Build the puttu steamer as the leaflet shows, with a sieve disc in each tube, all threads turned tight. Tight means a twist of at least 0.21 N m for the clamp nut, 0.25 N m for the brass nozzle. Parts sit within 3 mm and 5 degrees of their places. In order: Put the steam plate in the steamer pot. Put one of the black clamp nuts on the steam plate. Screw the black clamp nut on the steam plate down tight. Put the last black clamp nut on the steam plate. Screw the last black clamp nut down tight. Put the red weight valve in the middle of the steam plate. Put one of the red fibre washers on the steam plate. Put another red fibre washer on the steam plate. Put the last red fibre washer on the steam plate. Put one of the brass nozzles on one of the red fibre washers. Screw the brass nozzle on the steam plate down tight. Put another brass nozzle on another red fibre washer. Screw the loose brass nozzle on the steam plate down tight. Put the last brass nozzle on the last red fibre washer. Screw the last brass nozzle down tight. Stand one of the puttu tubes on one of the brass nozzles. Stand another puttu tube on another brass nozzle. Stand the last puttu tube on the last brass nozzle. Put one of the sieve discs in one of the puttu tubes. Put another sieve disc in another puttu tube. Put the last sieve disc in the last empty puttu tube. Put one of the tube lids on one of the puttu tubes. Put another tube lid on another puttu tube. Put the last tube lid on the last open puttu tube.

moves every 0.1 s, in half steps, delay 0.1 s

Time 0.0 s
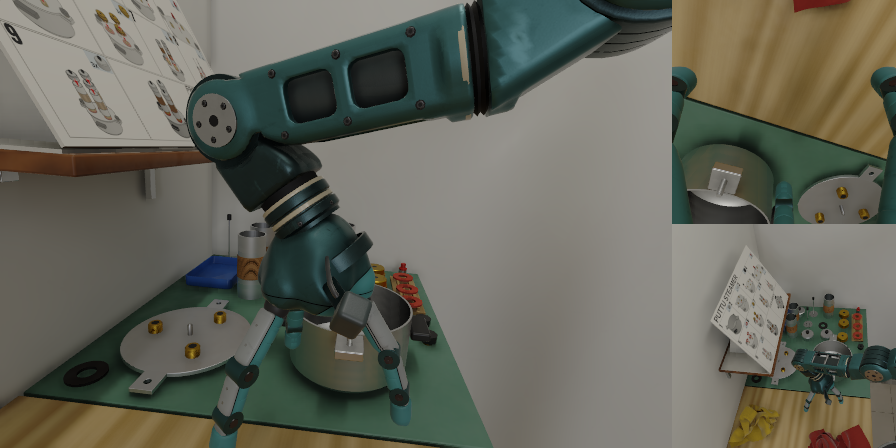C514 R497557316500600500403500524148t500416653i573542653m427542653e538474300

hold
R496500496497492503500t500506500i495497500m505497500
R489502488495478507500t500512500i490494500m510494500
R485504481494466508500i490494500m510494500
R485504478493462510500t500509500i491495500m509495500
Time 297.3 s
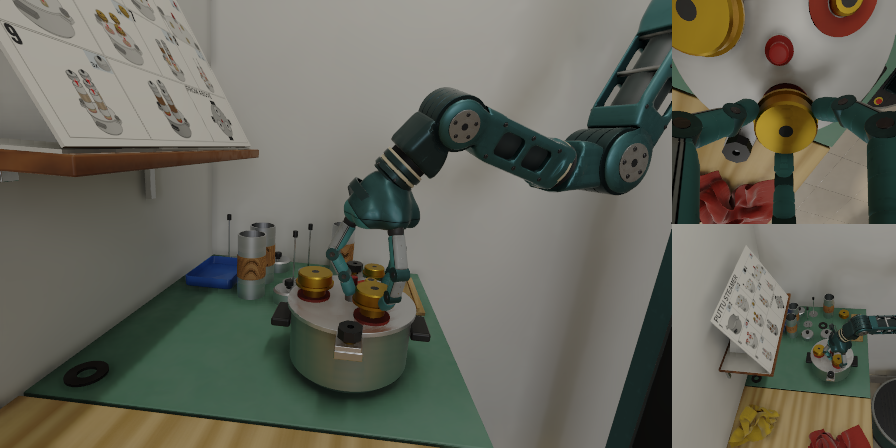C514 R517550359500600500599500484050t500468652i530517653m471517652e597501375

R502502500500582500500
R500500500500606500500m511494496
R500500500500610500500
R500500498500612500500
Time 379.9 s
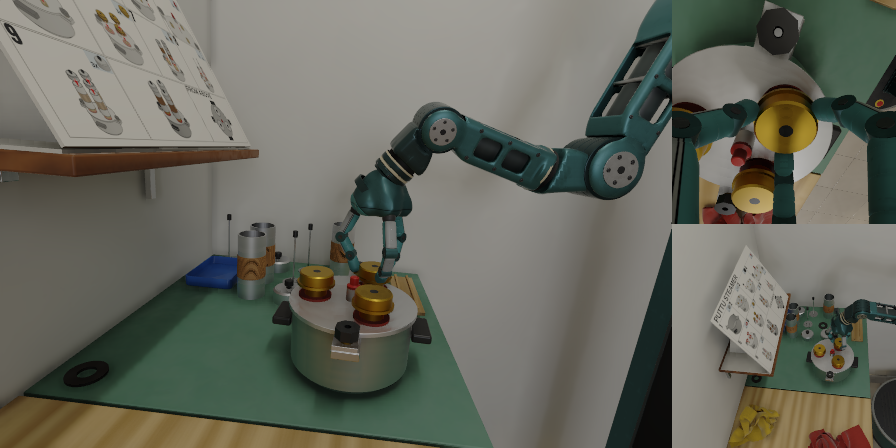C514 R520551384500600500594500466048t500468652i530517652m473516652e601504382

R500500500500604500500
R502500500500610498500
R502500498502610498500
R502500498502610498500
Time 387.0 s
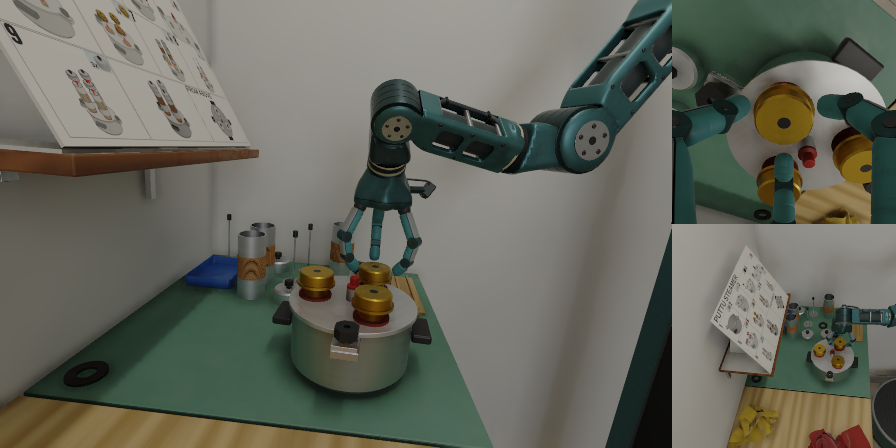C514 R520546384500600501492501400063t500460652i535520653m466520652e584495377

R500486500
hold
hold
R502490512497500505500t500497500i503502500m497502501
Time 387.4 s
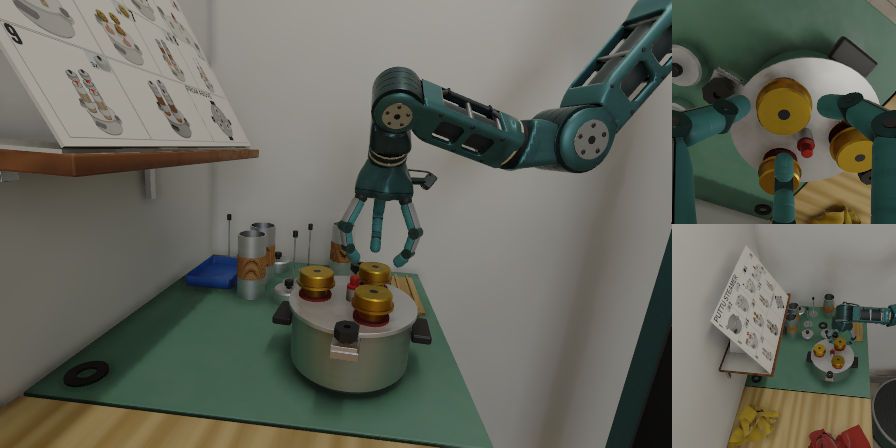C514 R520545384500600501492501400063t500460652i535520653m466520652e583495377

R507480529496502511500t500493500i506504500m493504501
R512480557496512515500
R514484579496520515500
R514490593496526513500
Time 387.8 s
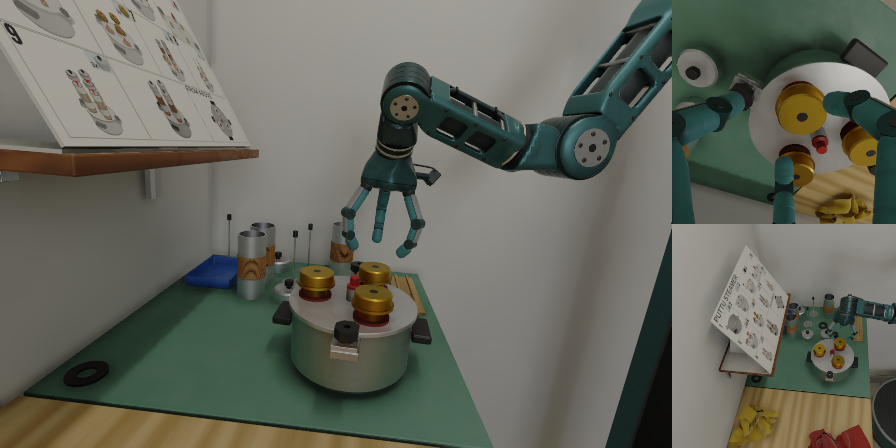C514 R522541395491600498485497401077t500453652i540523653m459523653e588498382

R513494597496528511500
R511496598498530511500
R509498598498528511500
R508500594499526508500
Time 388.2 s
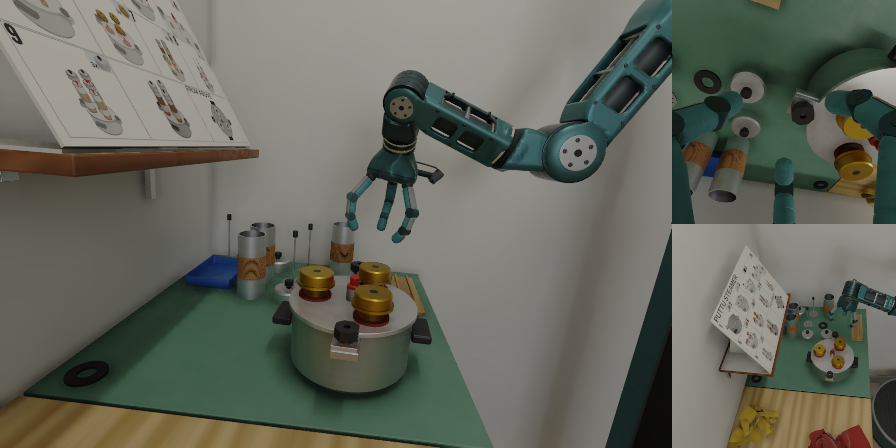C514 R524540415483598498466492406078t500453652i541523653m459524653e591499390

R505498588499524508500
R502498571501520508500
R500500549501512508500
R500500524
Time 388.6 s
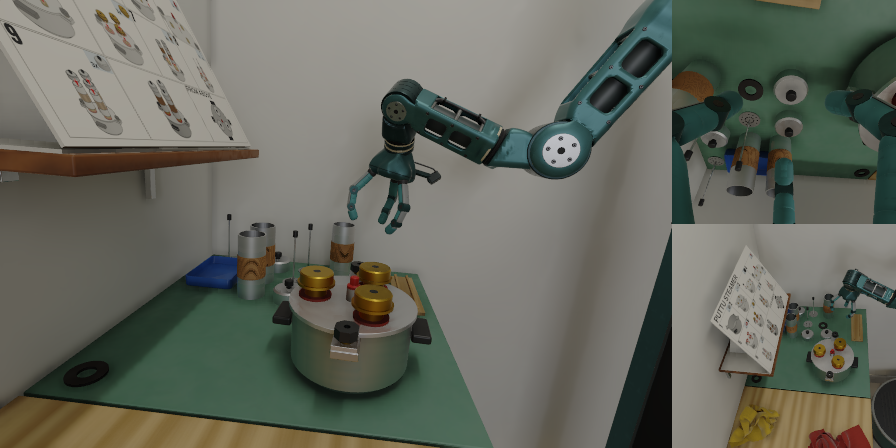C514 R524540430477597500454489412078t500453652i541523653m459524653e591498396

hold
hold
hold
B501500500
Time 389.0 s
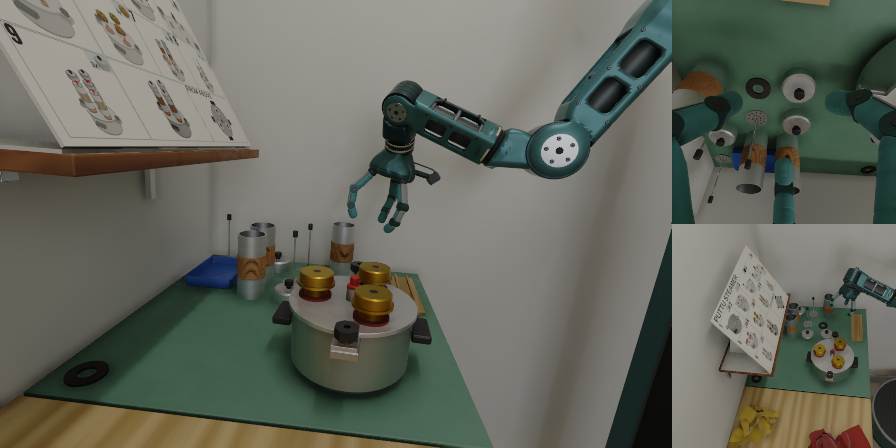C514 R524540431476597501454489412078t500453652i541523653m459524653e591498396

B509500500
B523500500
B538500500
R488506500 B550500500
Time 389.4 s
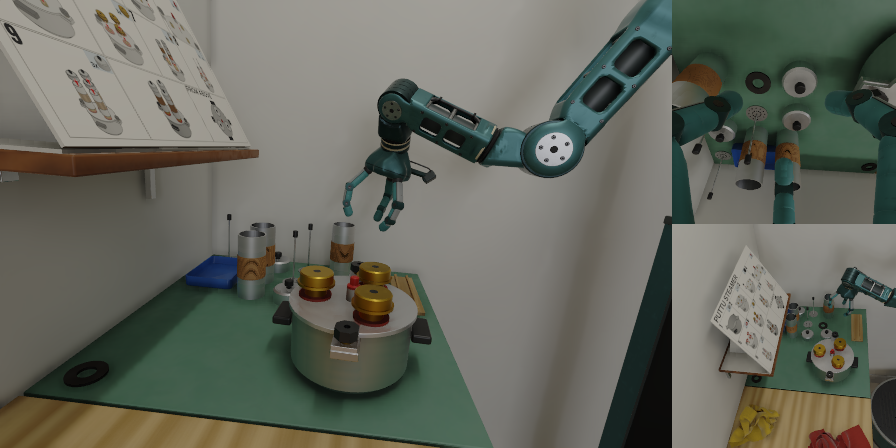C514 R518539431476597501454489412078t500453652i541523653m459524653e583498396

B557500499
B559500499
B553500499
B543500500
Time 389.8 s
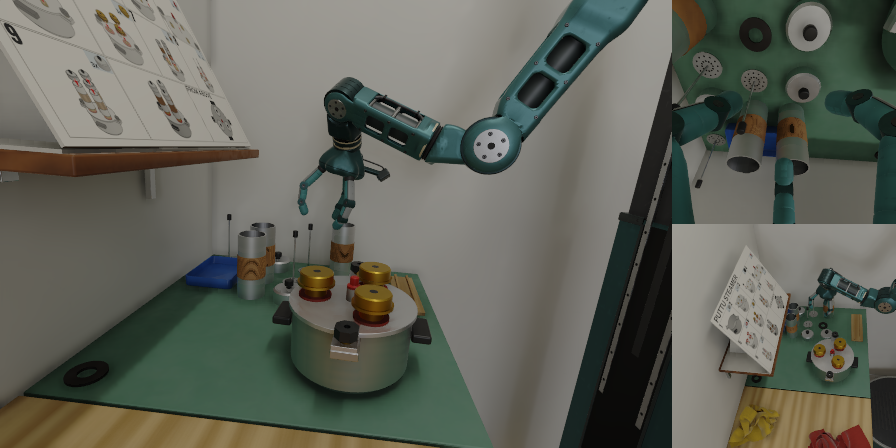C514 R495540432477597501454490412078t500453652i541523653m459524653e565498397

B528500500
B512500500
hold
hold
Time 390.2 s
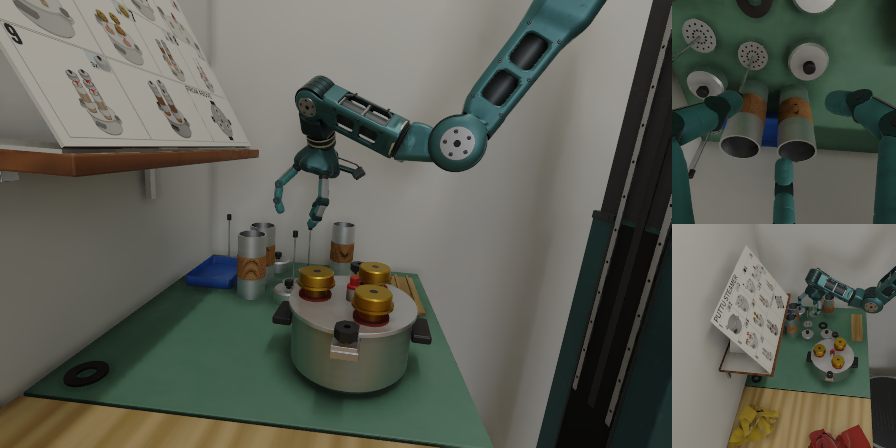C514 R485540433477597501454490412078t500453652i541523653m459524653e552498398

hold
hold
hold
R505502517499504496500
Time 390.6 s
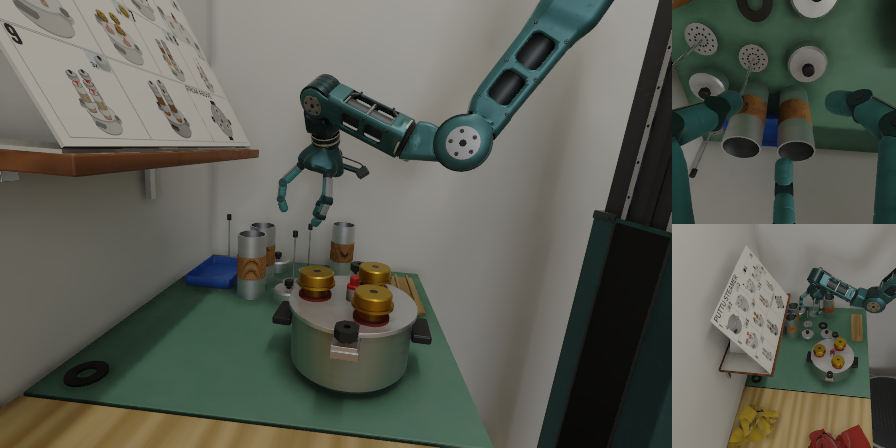C514 R486540432476597501454489412078t500453652i541523653m459524653e553498398

R520500535499510492500
R539502558498520488500
R551508572498526486500
R557510581498530486500
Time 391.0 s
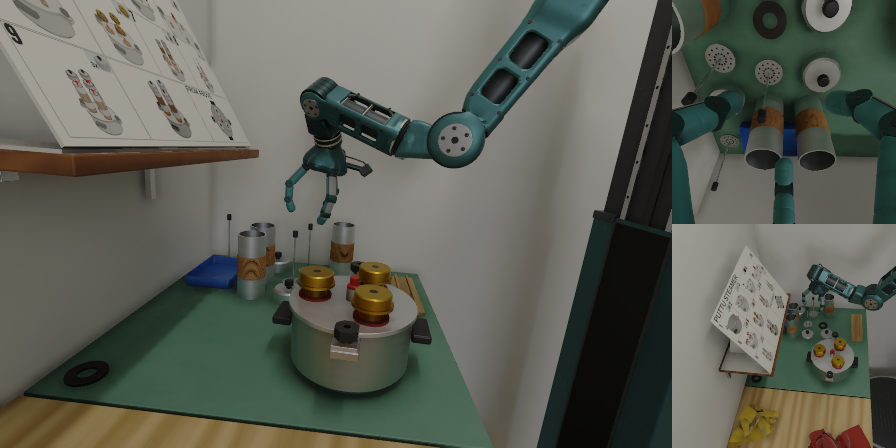C514 R493541443484599502443492418078t500453652i541523653m459524653e552497403

R555508584498532486500
R555504584497532484500
R553502580495528485500
R540502564496522487500
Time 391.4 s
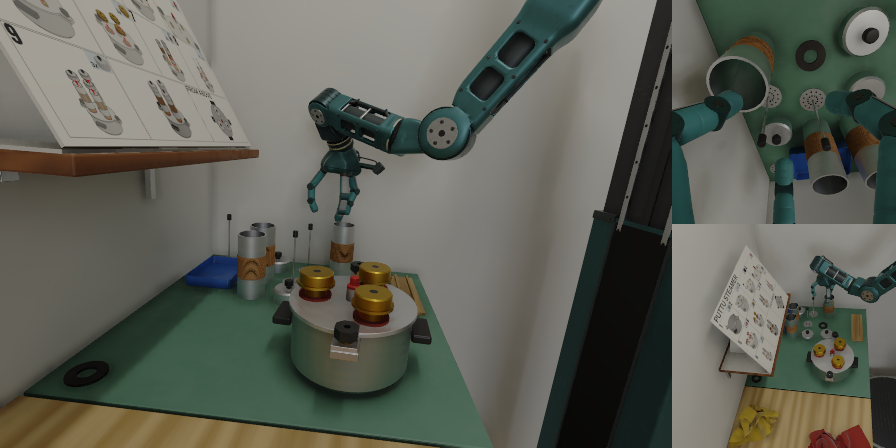C514 R505542460494600501426497433078t500453652i541523653m459524653e550493412

R524502546496516489500
R510502523499508492500
hold
hold
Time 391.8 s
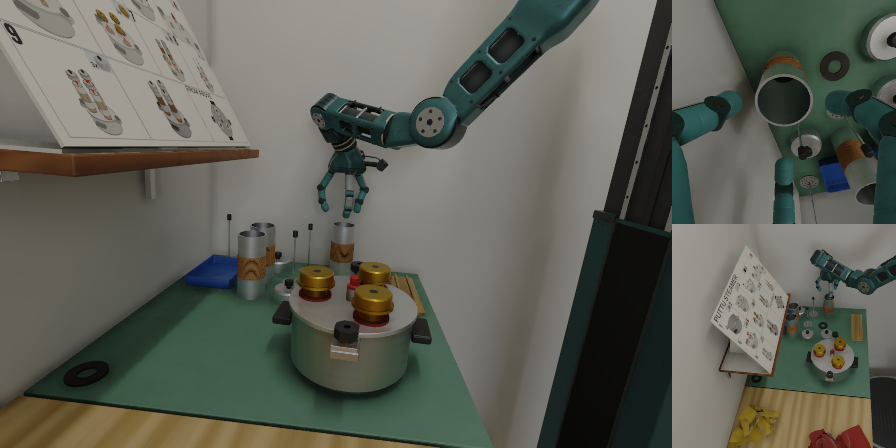C514 R508543466500600499421500439078t500453652i541523653m459524653e548490417

hold
R506520499
R508540499
R510550498
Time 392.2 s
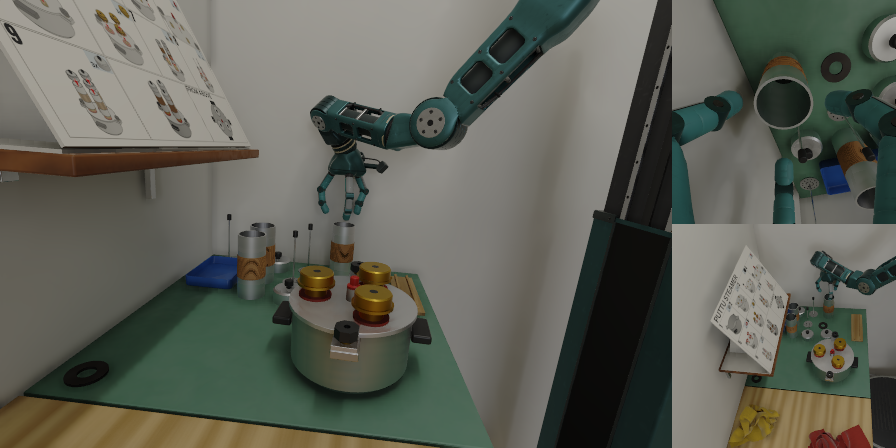C514 R509546466500600500421500438078t500453652i541523653m459524653e549490417

R506546499502500500500
R504542497
R500534498
R500520500
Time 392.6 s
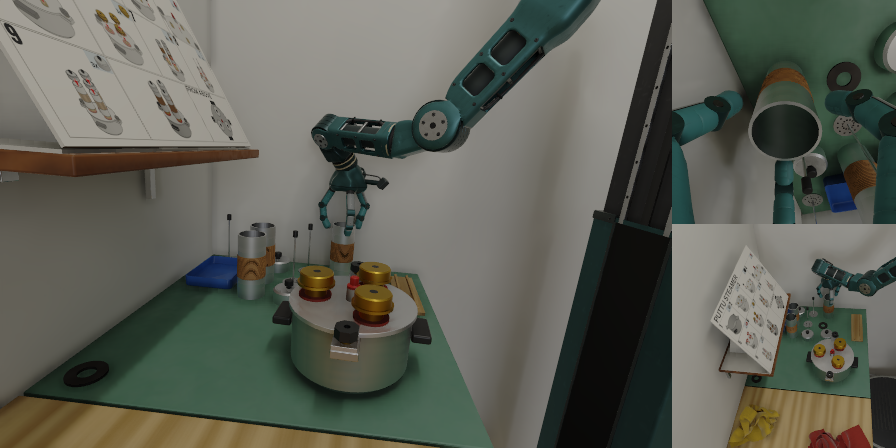C514 R510555466500600500421501438078t500453652i541523653m459524653e549491416

hold
hold
Rt500503500i498499500m503498500
Rt500505500i496497500m505497500
Rt500505500
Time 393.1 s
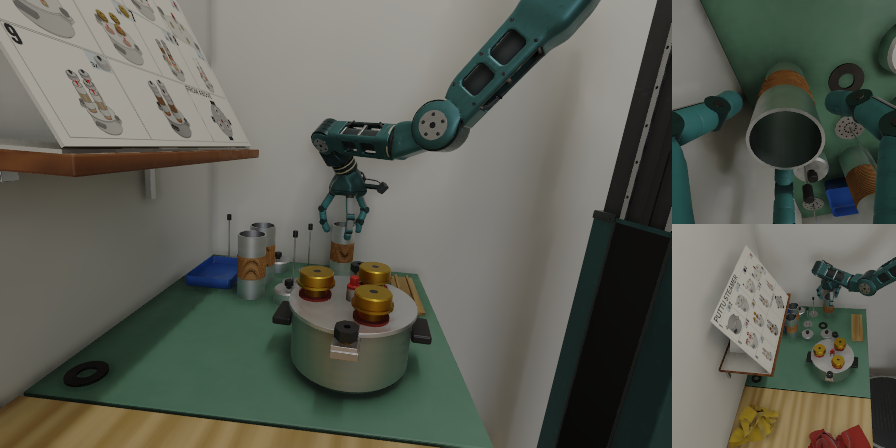C514 R510556466500600501421500438077t500453652i540523653m459524653e549491416

Rt500505500i496497500m505497500
Rt500505500i495497500m505497500
Rt500505500m505497500
Rt500505500i495497500m505497500
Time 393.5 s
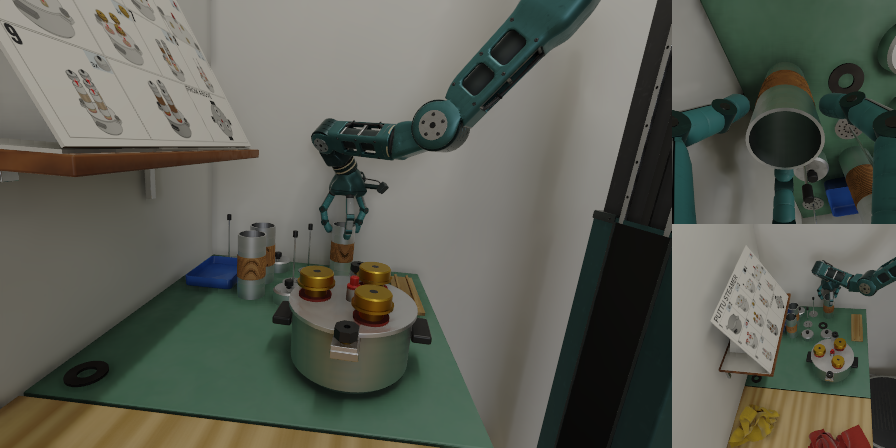C514 R510556466500600501421500438063t500461652i535520653m466520653e549491416

Rt500505500i495497500m505497500
Rt500505500i499499500m501499499
Rt500501500i498499499m503498499
Rt500504499i493496498m507496498
Rt500507497i489493496m512493496
R500496500t500509497i487493496m514492496
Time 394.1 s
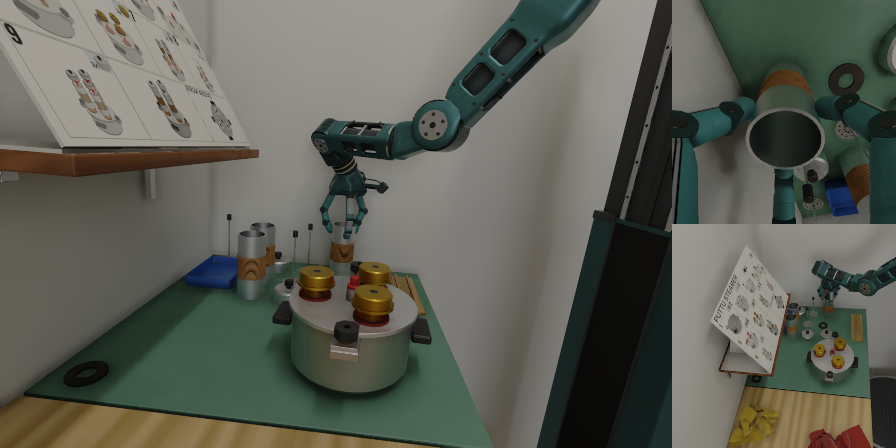C514 R510556466500600501421500438055t500465653i532518653m469518653e549491416

R500482500m513493496
R500464500
R500456498
R500460498
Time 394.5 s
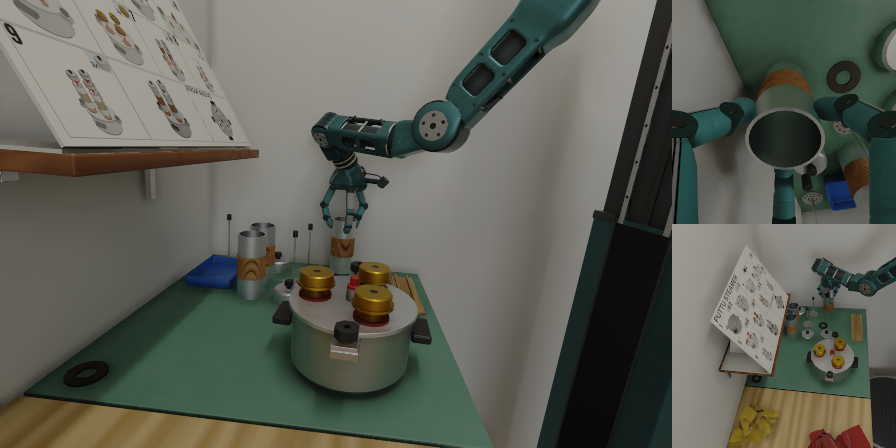C514 R510550466500600501421500439054t500465652i532518652m469518653e549491416

R500474500
hold
hold
hold
R499494492500484500500
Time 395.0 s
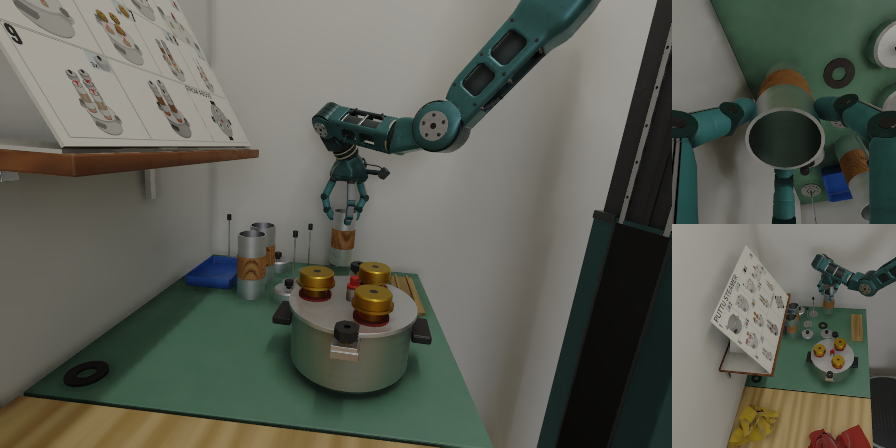C514 R510547466500600501421500438054t500465652i532518652m469518653e549491416

R497488482500470502500
R495484472502462502500
R494482468502462502500
R493478461502462502500
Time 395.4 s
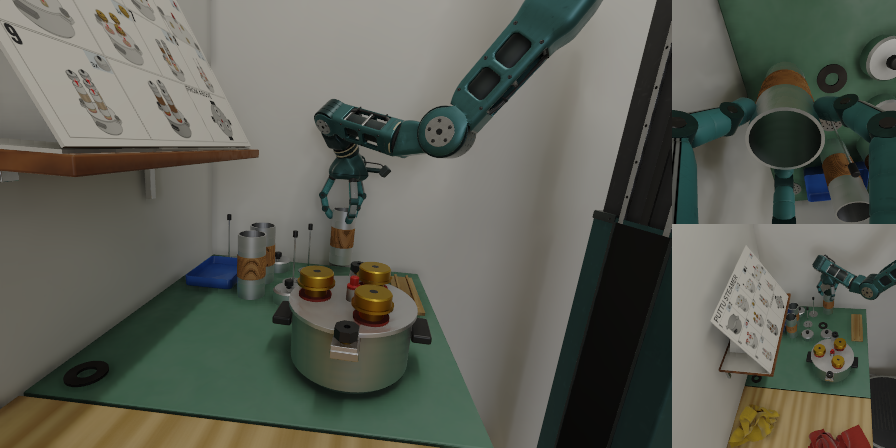C514 R509545462499600501435501424054t500465652i532518652m469518653e553495411

R492476455500462502500
R491472447500462502500
R490470443500460502500
R491466435500460502500
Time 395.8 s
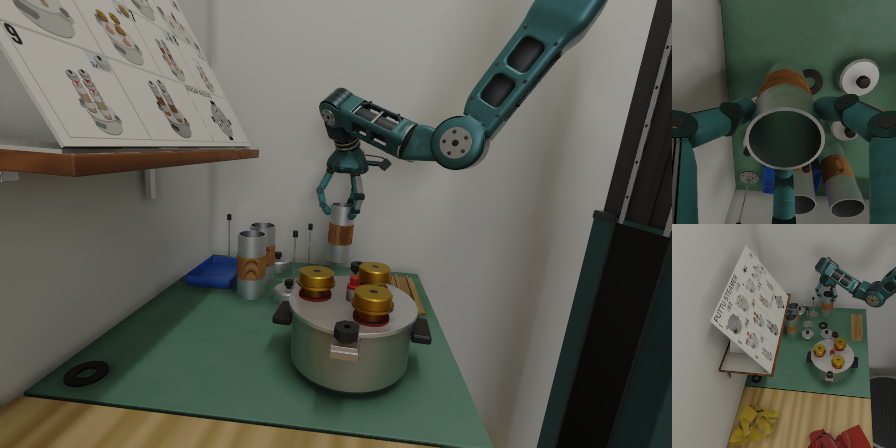C514 R507540452497600502458501409054t500465652i532518652m469518653e558500404

R490466431500460500500
R489464427500460500500
R486464423500460500500
R488464421500460500500
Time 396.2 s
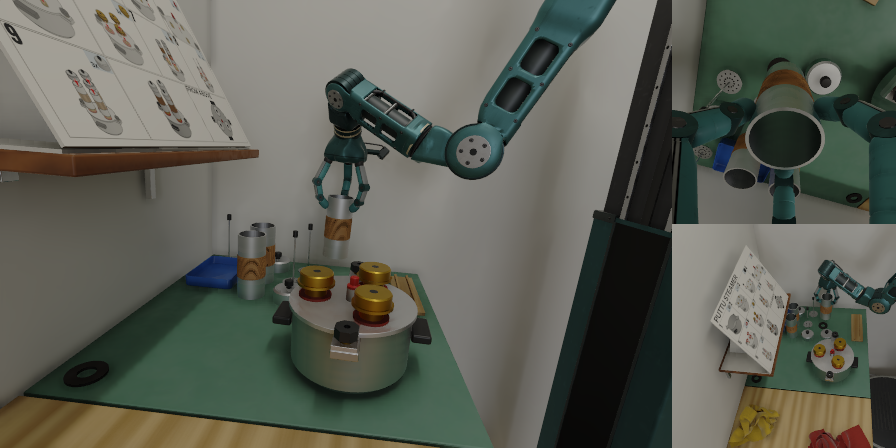C514 R505533438497600502486501401054t500465652i532518652m469518653e561502397

R488464419500462500500
R488464419500462500500
R487464417500460500500
R487468417500460500500
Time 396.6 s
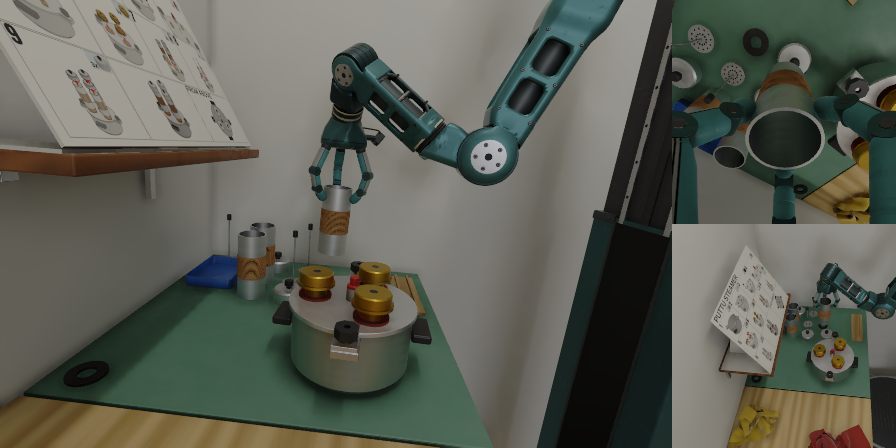C514 R502525421496600502514502401054t500465652i532518652m469518653e562503391

R487470417498460500500
R487472417498460498500
R488472419500460498500
R490474421500460498500
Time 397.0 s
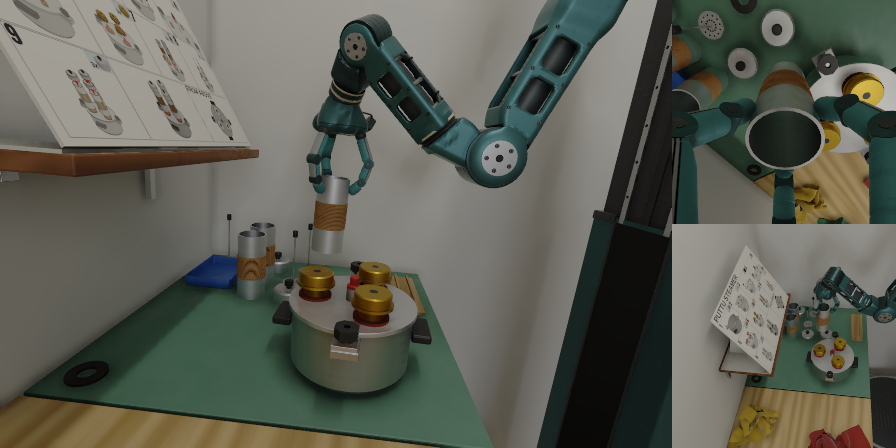C514 R500519404497600501541502409054t500465652i532518652m469518653e561503386

R491476424500462500500
R490478429500462500500
R491480435500462498500
R494484440500460498500
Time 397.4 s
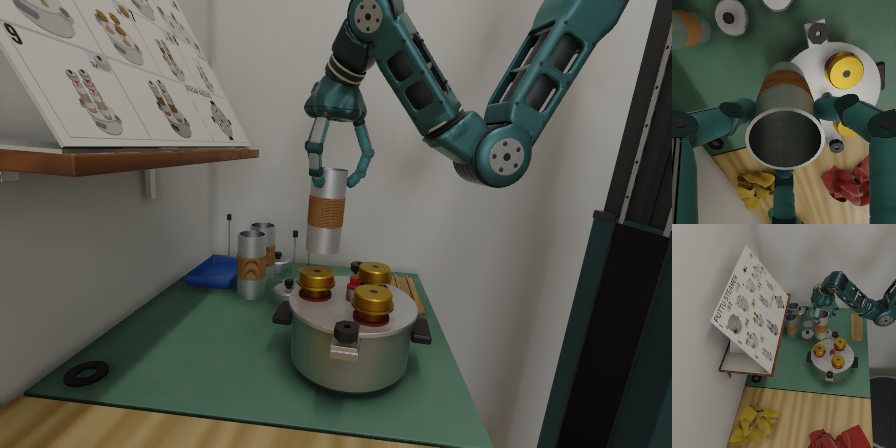C514 R497515389497600501565503424054t500465652i532518652m469518653e559502381

R495488446498462498500
R494490454498462498500
R495492462500464498500
R499498474500464498500
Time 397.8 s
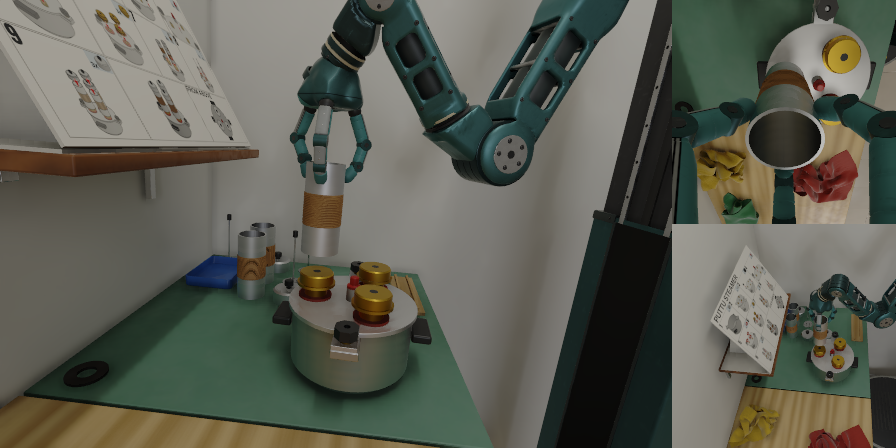C514 R496512378499600500583501445054t500465652i532518652m469518653e558501378

R501504484500464498500
R501514492500476500500
R499522496
R502518500
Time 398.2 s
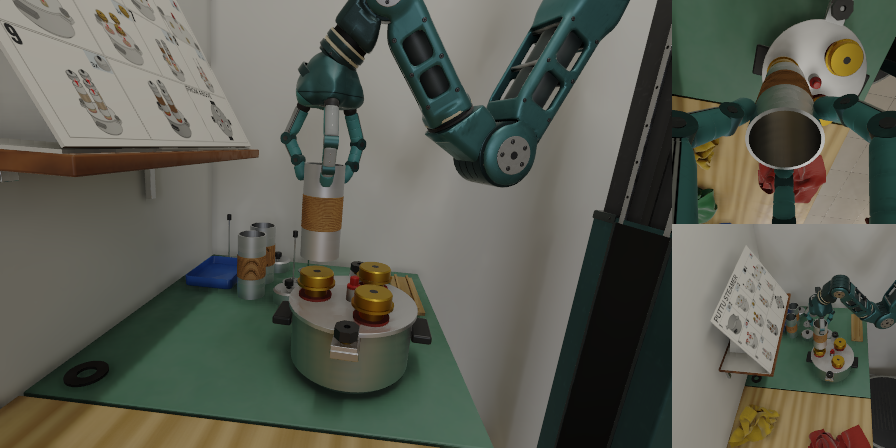C514 R496514375499600500593501462054t500465652i532518652m469518653e560502379

hold
R500500500
hold
hold
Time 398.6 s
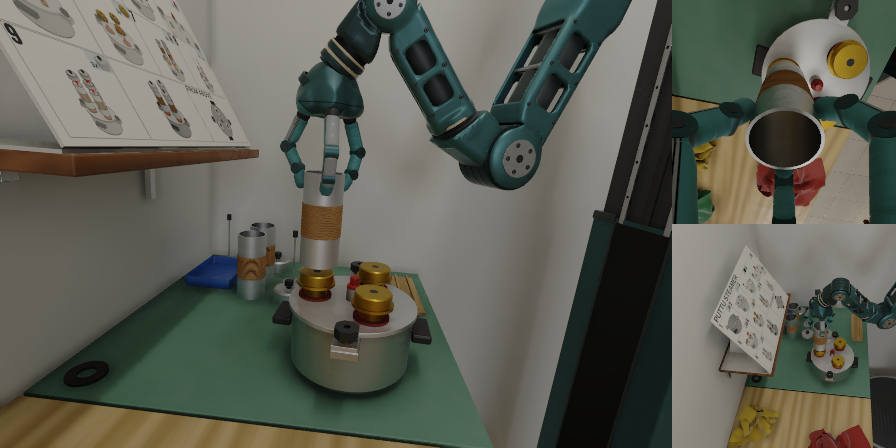C514 R496516375499600500593501462054t500465652i532518652m469518653e561503379

R498506500
R496514501500500498500
R498518500
R498518500
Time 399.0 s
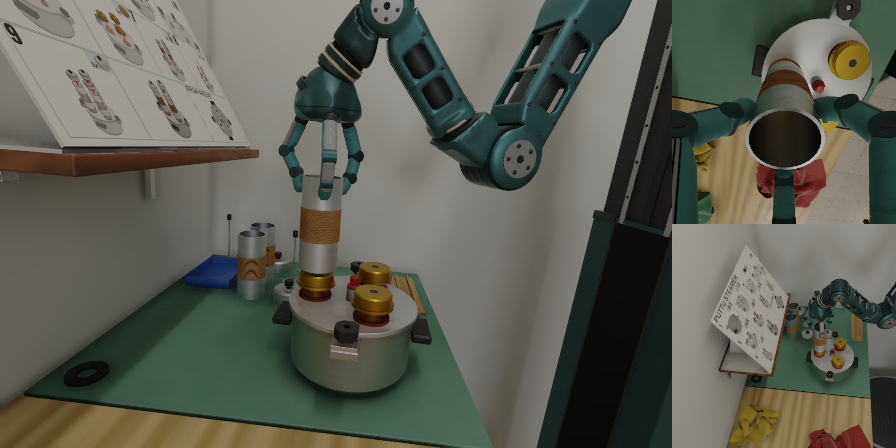C514 R496519375500600500593500462054t500465652i532518652m469518653e562503379

R500518500
R502518500
R502516500
R500514500
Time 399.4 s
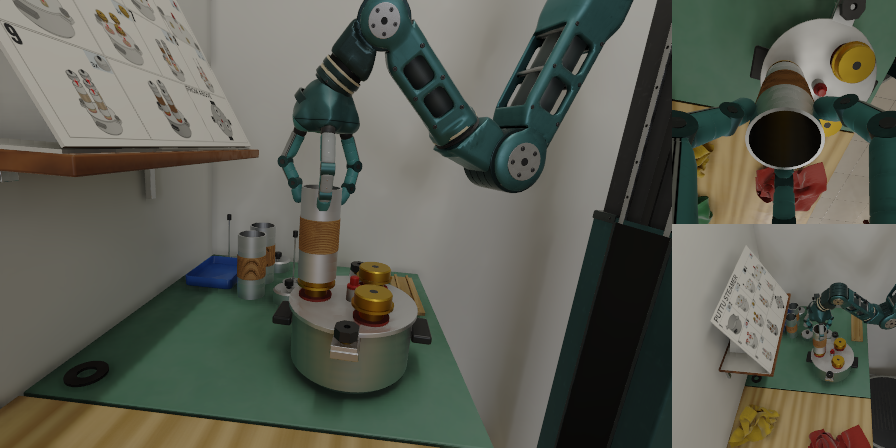C514 R496522375500600500593500462054t500465652i532518652m469518653e564504380

R500510500
R500504500
hold
hold
Rt500507498i491494497m509496497
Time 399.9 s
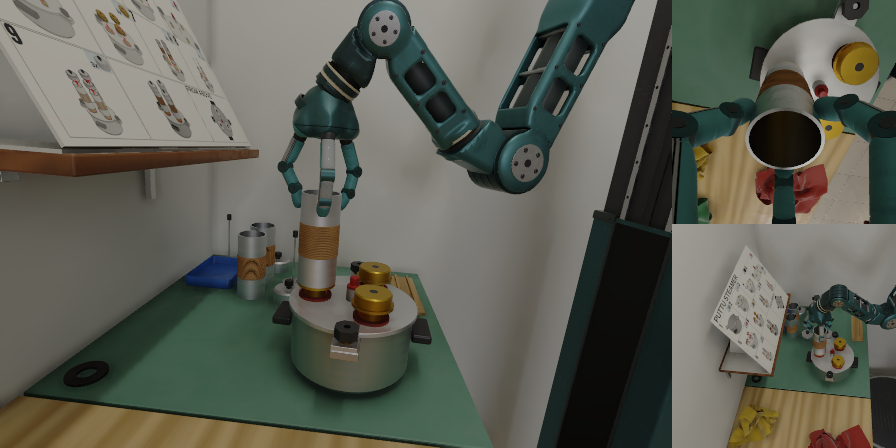C514 R496524375500600500593500462056t500464652i532519652m469518653e565504380

Rt500502499i497498499m503498499
Rt500499500i501500500m499500500
Rt500499500i501501500m499501500
Rt500498500i501501500m498501500
Rt500497500i502501500m498501500
Rt500494500i505503500m495503500
Rt500494500i506503500m495503500
Ri504502500
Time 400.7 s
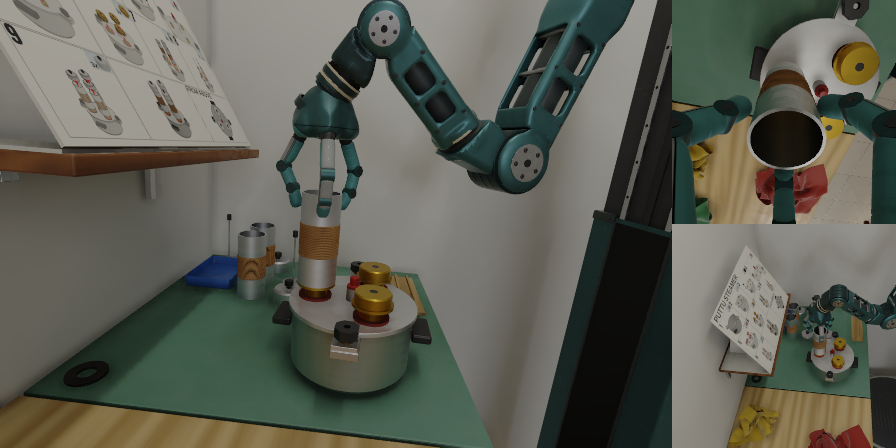C514 R496524375500600500593500462067t500459652i537521652m464521653e565504380

Ri501501500
R500498500
R500480500
R500462500
R500452500
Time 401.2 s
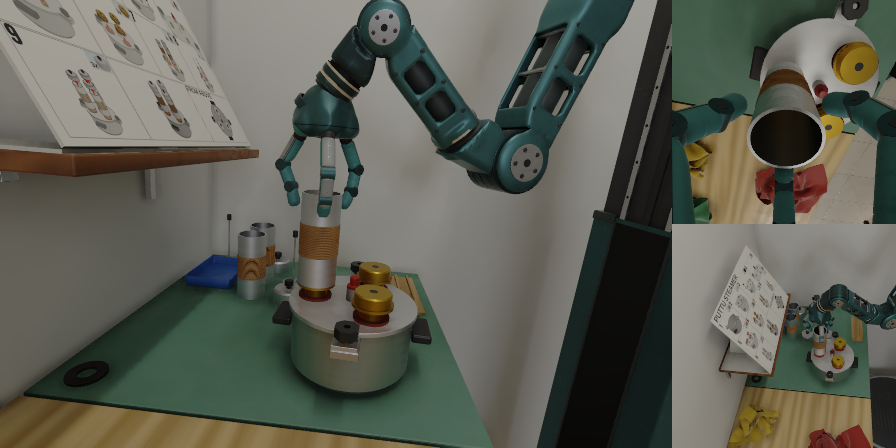C514 R496521375500600500593500462071t500457652i538522652m462522653e563503379

R500456500
R500470500
hold
hold
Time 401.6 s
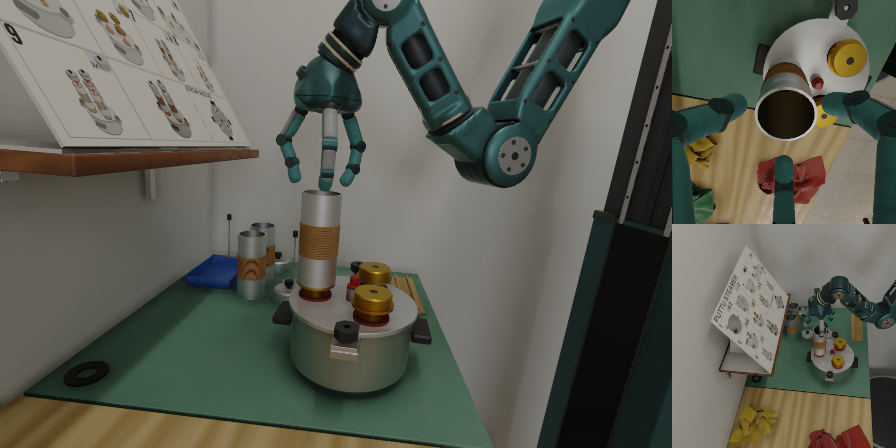C514 R496514375500600500593500462071t500457652i538522652m462522653e559502379

hold
R500484512500508500500t500496500i503502500m497502500
R499470529498516502500
R496472558499524504500
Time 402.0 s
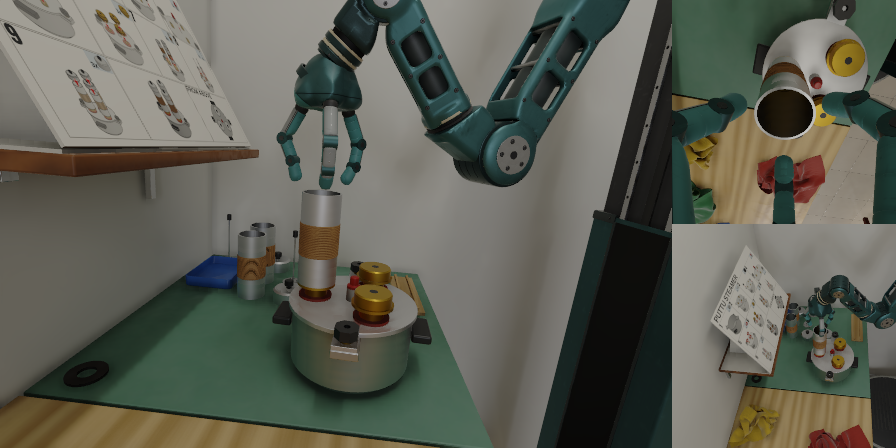C514 R496513375500600500592500460072t500456652i539522652m462522653e558501379

R494486584498528502500
R491502601500528502500
R490516605500526502500
R487530602500522502500
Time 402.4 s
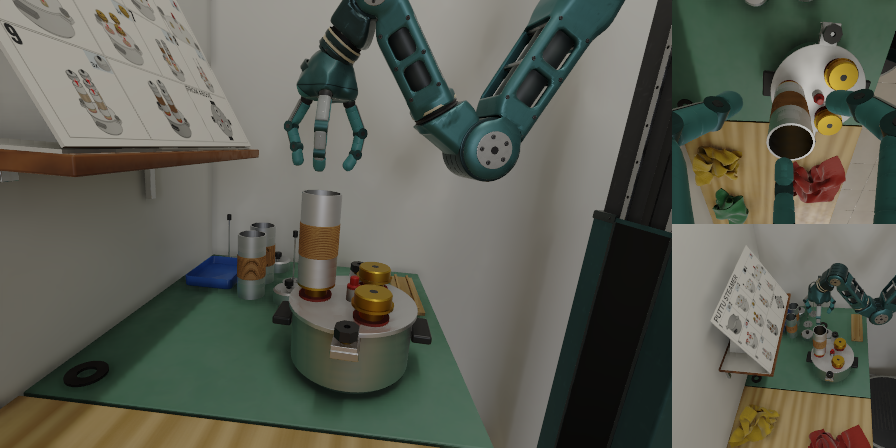C514 R494510393498600499582501443078t500453652i541524652m459523653e555501386

R485534600500520502500
R480538597500518502500
R476542594500518502500
R469544591499518504500
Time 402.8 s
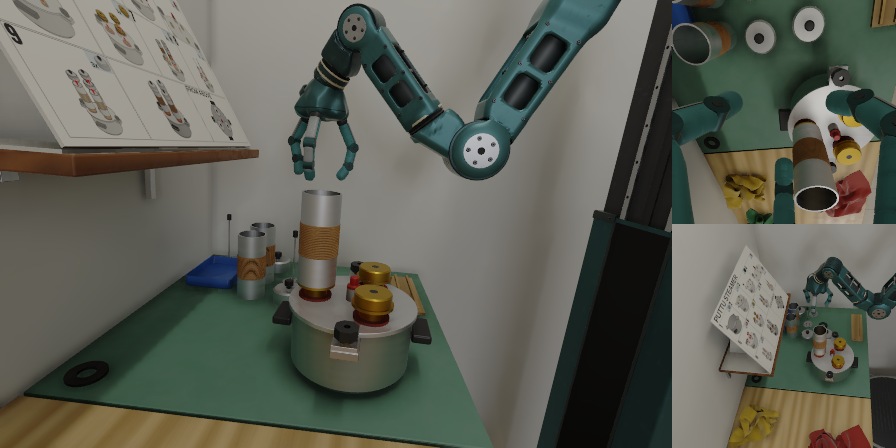C514 R492516411497600499574502433078t500453652i541524652m459523653e556501392

R463546590501520504500
R456548585501520504500
R449550578501520504500
R439552570499520506500
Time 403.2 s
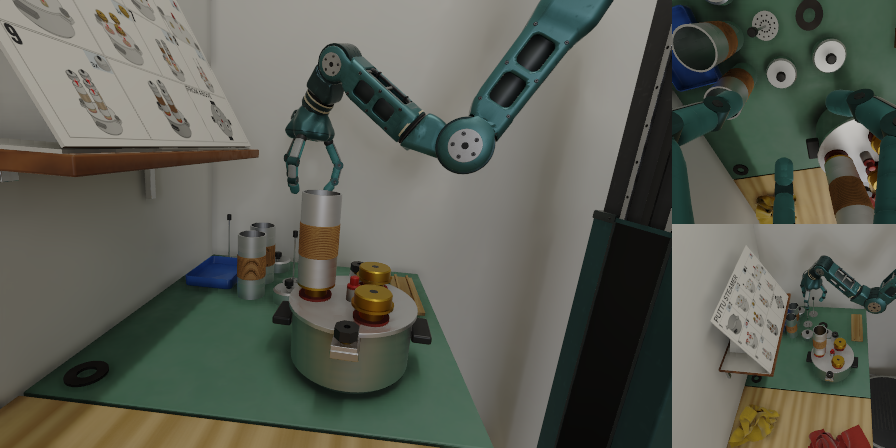C514 R483527432495600498563502422078t500453652i541524652m459523653e552498400

R432552563499522506500
R426550554499524506500
R425546546499524508500
R439538533500524510500
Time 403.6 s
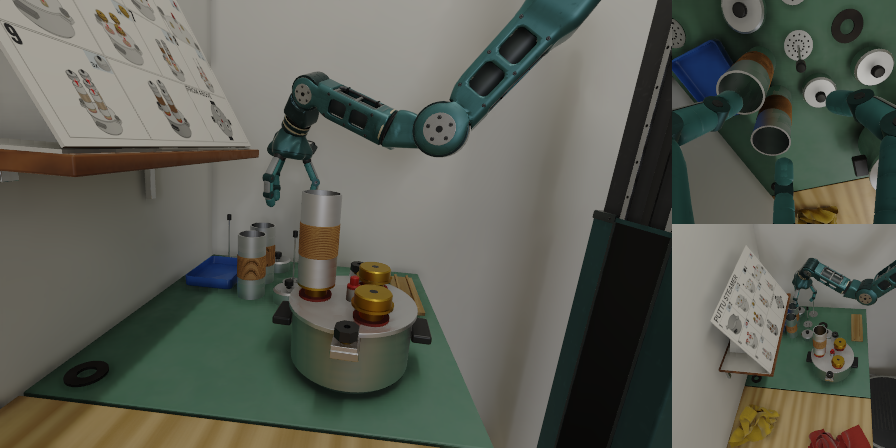C514 R471536443492600497551502414078t500453652i541524652m459523653e545492405

R459528521499520508500
R479514508499512506500
hold
hold
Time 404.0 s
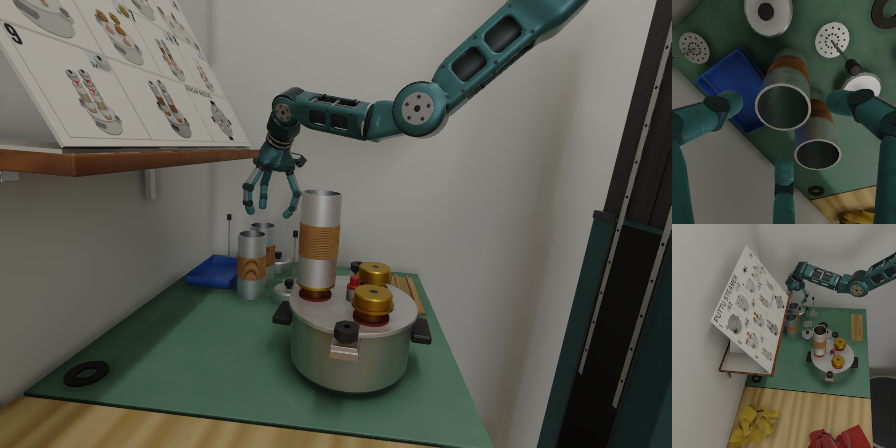C514 R462542449487599497539502408078t500453652i541524652m459523653e537485409

hold
R496520499
R494542499502502502500
R494550499
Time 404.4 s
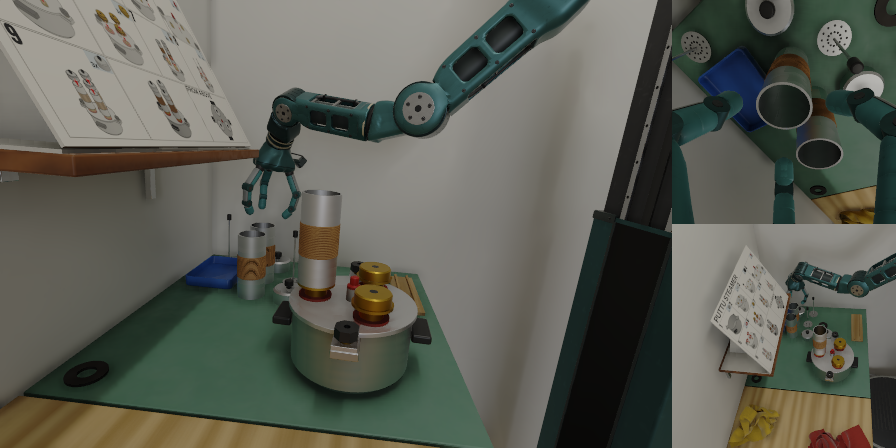C514 R461545449487599498539503408078t500453652i541524652m459523653e537485408

R496548499
R496542499
R498534498
R498518500
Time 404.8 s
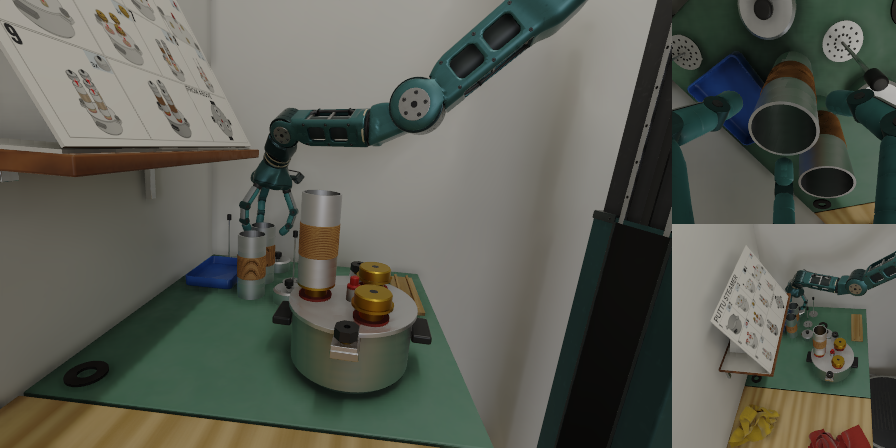C514 R460554448486599498538504408078t500453652i541524652m459523653e535483409

R500508500
hold
R500500500t500502500i498499500m502499500
Rt500505500i496498500m504497500
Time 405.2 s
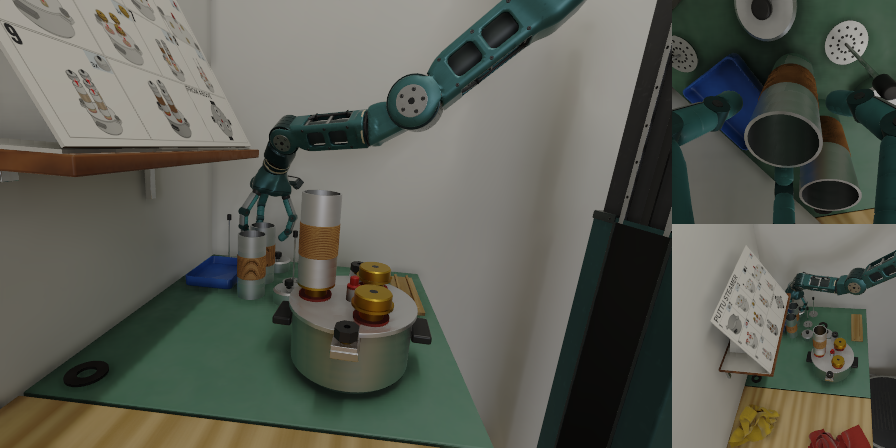C514 R460556448486599499538504408077t500453652i541524652m460523653e534482409

hold
Rt500504500i496498500m504497500
Rt500504500i496498500m504497500
Rt500504500i496498500m505497500
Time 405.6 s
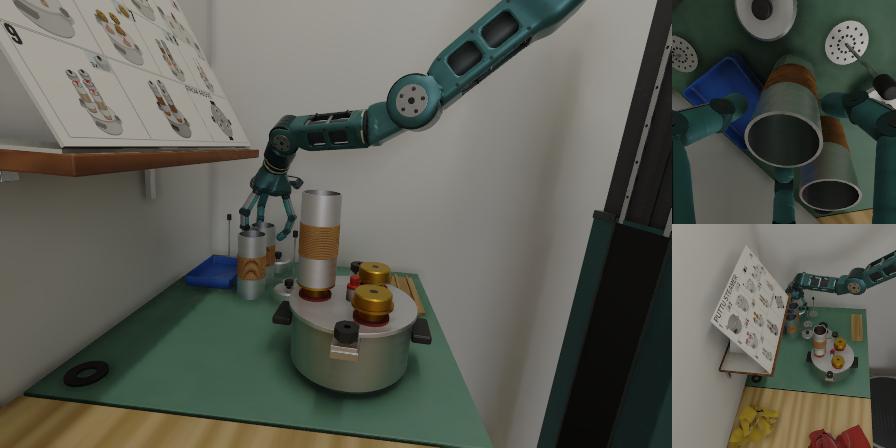C514 R460556448486599499538504408067t500459652i537521652m464521653e534482409

Rt500504500i496498500m505497500
Rt500504500i496498500m505497500
Rt500504500i496498500m505497500
Rt500504500i499499500m501500500
